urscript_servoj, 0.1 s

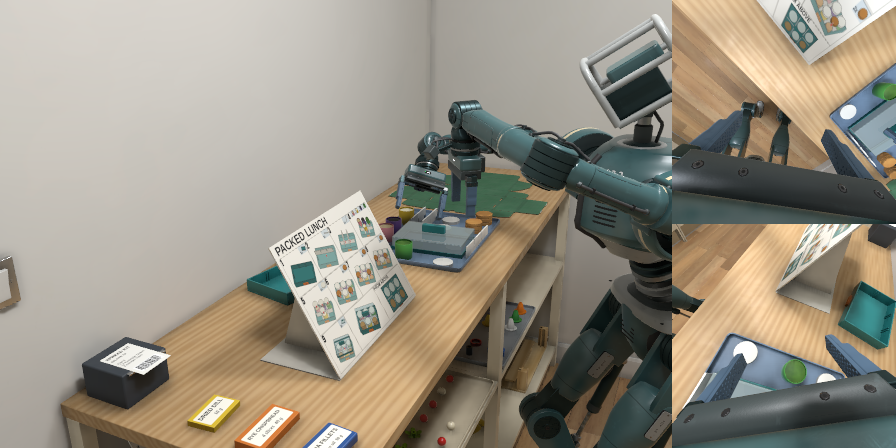R joints 55 85 -51 100 -57 68 -85, 451 -354 154, 29 63 -72, 94 -7 32, 110. L joints 114 2 -88 79 -67 97 -101, 411 -67 260, 0 0 -100, 0 -100 0, 110. Torso joints 383. Base. Camera 841 1389 751, -8 -94 -34, -99 10 -3
servoj([0.9519, 1.4765, -0.8887, 1.7381, -0.9922, 1.1790, -1.4781]) # right
rq_move(0) # right
servoj([1.9841, 0.0376, -1.5383, 1.3777, -1.1728, 1.6917, -1.7703]) # left
rq_move(0) # left
set_torso([0.383])
set_base([0.000, 0.000, 0.0000])

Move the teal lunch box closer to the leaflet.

servoj([1.2279, 1.4293, -1.2067, 1.6702, -0.9672, 1.1074, -1.3488]) # right
servoj([1.9903, 0.0369, -1.5409, 1.3729, -1.1661, 1.6925, -1.7739]) # left
set_torso([0.381])
set_base([0.000, 0.000, -0.0001])
